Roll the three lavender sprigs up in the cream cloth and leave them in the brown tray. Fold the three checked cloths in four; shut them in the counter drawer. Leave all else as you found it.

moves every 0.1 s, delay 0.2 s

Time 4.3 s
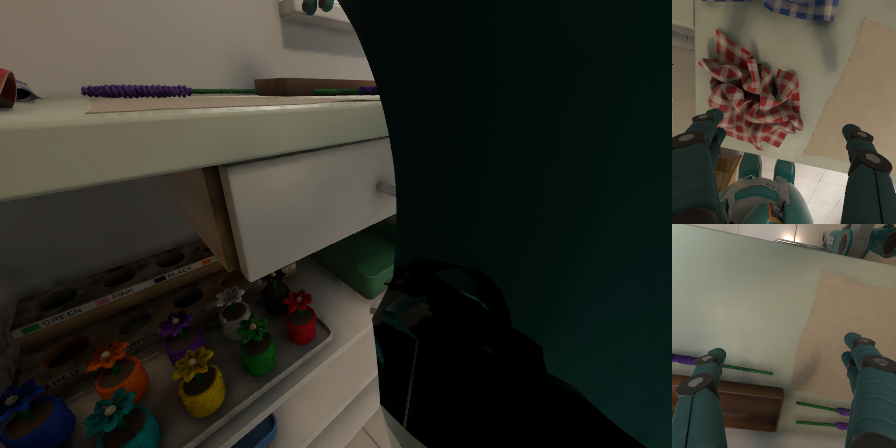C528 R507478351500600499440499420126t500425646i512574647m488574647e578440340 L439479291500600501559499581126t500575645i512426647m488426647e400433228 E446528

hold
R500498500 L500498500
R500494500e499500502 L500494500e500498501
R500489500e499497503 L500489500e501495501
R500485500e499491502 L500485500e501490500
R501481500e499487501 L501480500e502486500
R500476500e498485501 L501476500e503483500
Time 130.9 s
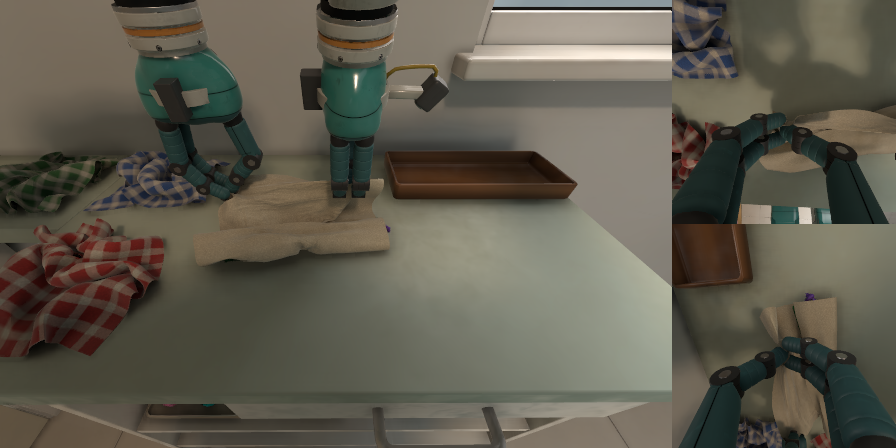C542 R504545320500598521499521402000t500496641i512506644m488506645e575472289 L466544321500599510600499504000t500504642i512494644m488495644e404460282 E500542

R500500500
hold
hold
hold
hold
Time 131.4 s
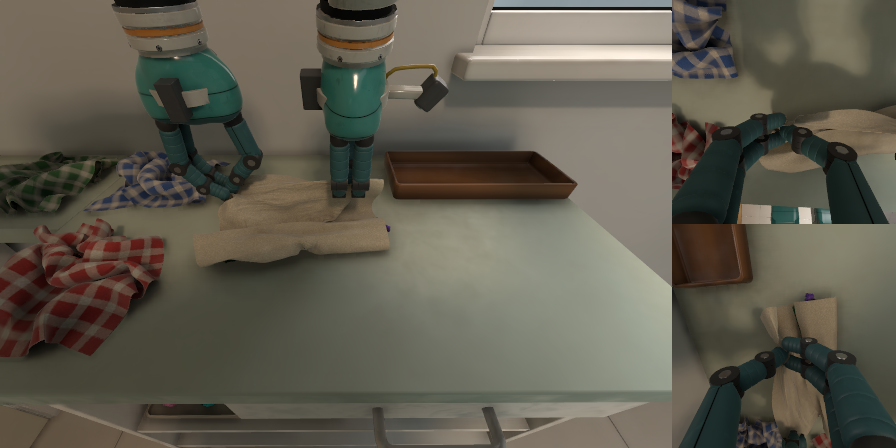C542 R504545320500598521499521402000t500496641i512506644m488506645e575472289 L466544321500599510600499504000t500504642i512494644m488495644e404460282 E500542

R501500497502500500500 L499501495502500500500
R501500493503500500500 L499501491504500500500
R501501489504500500500 L498500487505499500500
R501502487506500500500e504497499 L498500484506499500500
R502502486507500500500 L497501482507500500500
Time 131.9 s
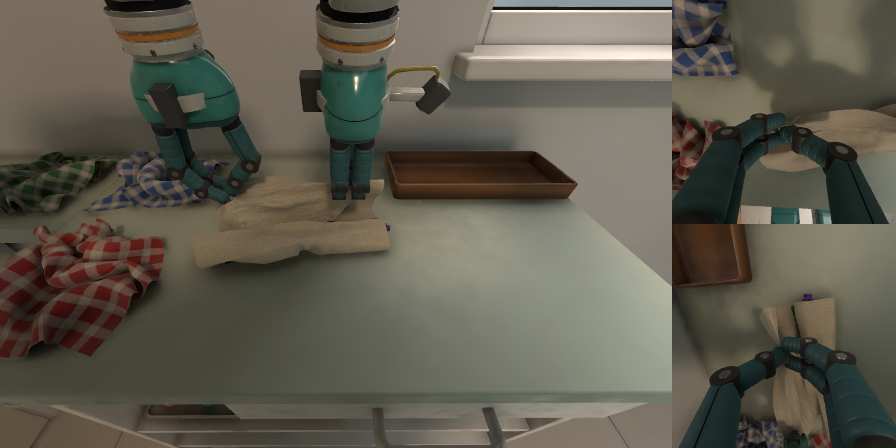C542 R504545319500597523499523403000t500496641i512506644m488506645e575472288 L466544319500599513600499503000t500504642i512494644m488495644e403460282 E500542

R502501486506501500500 L497502482507500500500
R502503486505501500500 L497503483507500500500
R502504486506500500500 L497503484507500500500
R502504485506500499500i500485493 L497504484506499500500
R502505485505500499500 L497506485506499501500
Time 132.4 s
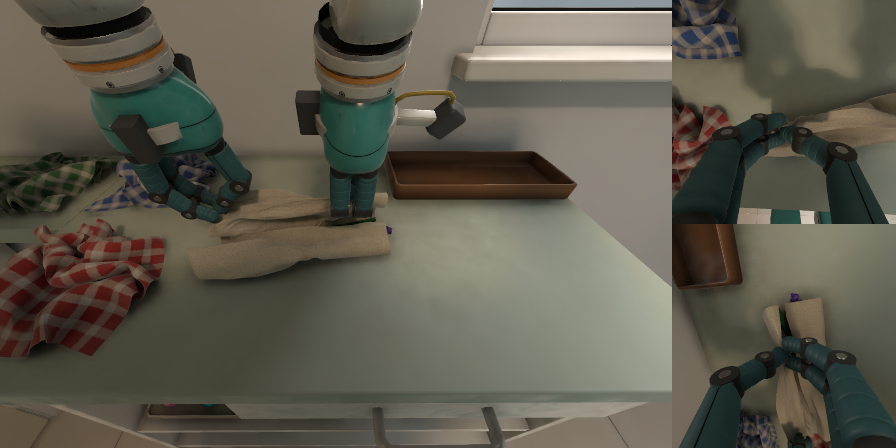C542 R504546312500594534499534406000t500496641i512506644m488507645e577472288 L466545310501597526600498503000t500504642i512494644m488496644e398460279 E500542

R503506486505501500500 L496507485506500501500
R503507486505501500500 L497507486506500501500
R503508487505500499500t500517491 L497507486505499500500e499507499
R503509487506500499500 L497508487505499500500
R503510487506501499500 L498509487505499501500
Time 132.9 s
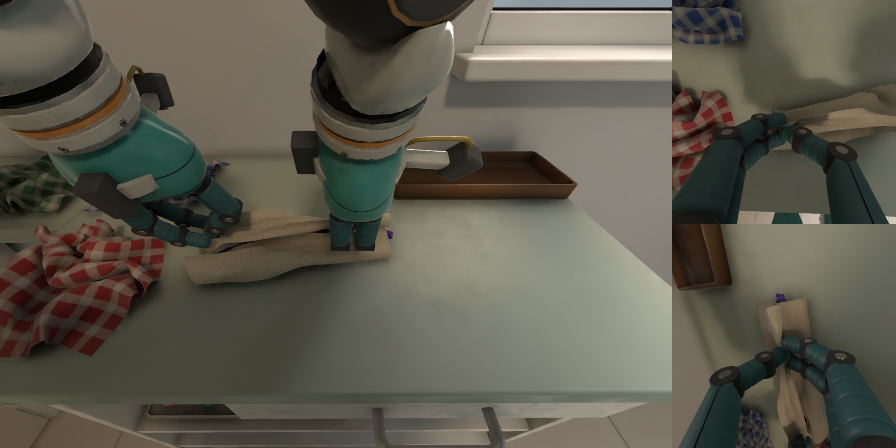C542 R504549304500590543499543410000t500495641i512506644m488507645e576475288 L465548303501593537600498503000t500504642i512495644m488496644e396464278 E500542

R503510488505501499500t500517490m500483492 L498510488505499501500
R503509490504501500500i500484492 L497509490505500500500
R502507492503500500500 L497507492503500500500m500512494
L497504496502499501500
R503502499 Lt500482490i500514493
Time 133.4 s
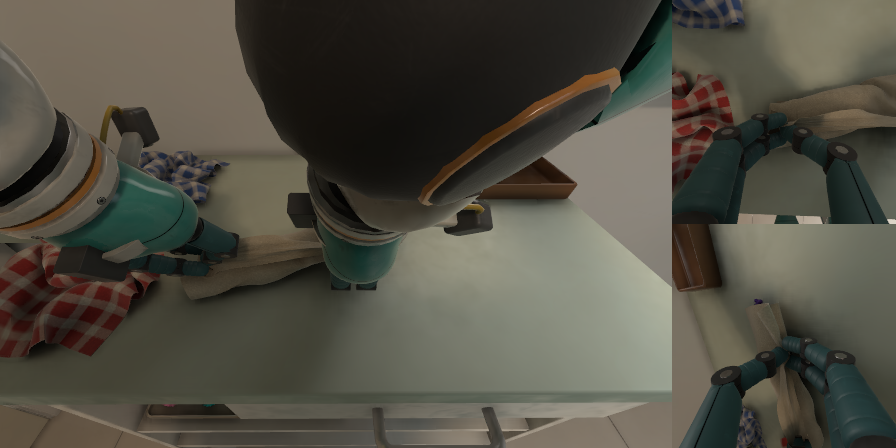C542 R504553298500586552498552414000t500496642i512506645m488507645e573481287 L465552296502589546600497503000t500505642i512495644m488497643e396470277 E500542

hold
hold
Li500515493m500508496
R502500501 L498500501t500482489
R502498503498501499500 L499498502498499501500
R501495506496501499500 L500494504496500501500t500481489m500509496
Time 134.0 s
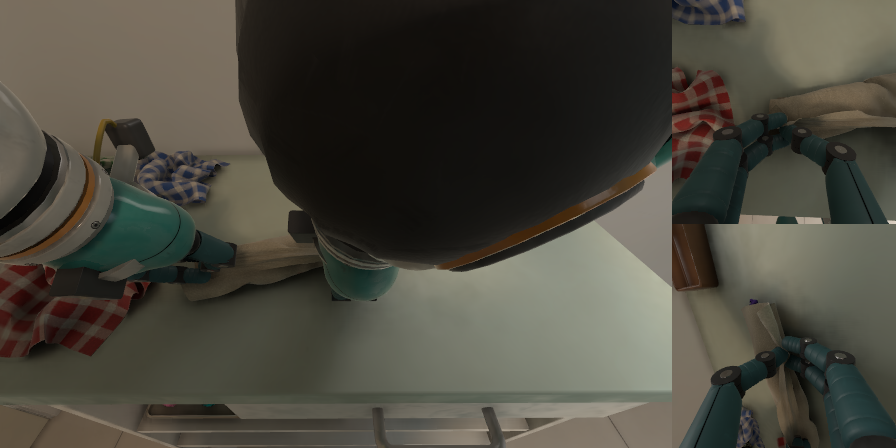C542 R504554296500585553499553415000t500496642i512506645m488507645e573482287 L465553295501588547600497503000t500504642i512495644m488501642e396472277 E500542

R501492509494500499500 L500492507494500500500
R500491511492500500500 L501491509493499500500
R499491512491500500500 L501492511493499501500i500516492m500509495
R500492513490500500500 L501493512493500500500
R500495514490500500500 L501494513492500500500
